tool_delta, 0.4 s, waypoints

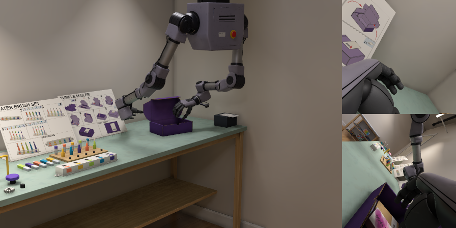R 60 591 2893, -51 86 -5, -66 -43 -61, 47, tips 16 15 124, 23 78 125, 5 77 125, -14 78 122, -35 79 110. L -209 558 2903, 69 21 69, 71 0 -71, 47, tips 15 -16 124, 23 -78 125, 5 -78 125, -14 -78 122, -35 -79 110. Base. Camera 693, 0 19 98, 100 0 0

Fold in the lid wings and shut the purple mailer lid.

R501501499500500500501t500499500i500500500m500500500r500500500l500500500 L500500498500500500499t500500500i500500500m500500500r500500500l500500500 B500500500
